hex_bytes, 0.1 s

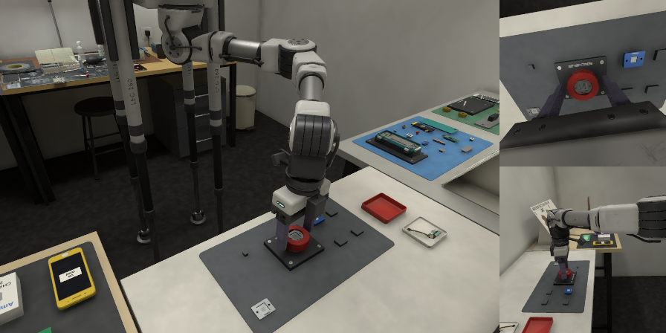R 110 448 456, 1 100 1, 76 -1 66, 70. Camera 487, 2 54 84, 100 -4 0

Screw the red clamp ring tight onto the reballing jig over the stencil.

8008017AD8008008005C9
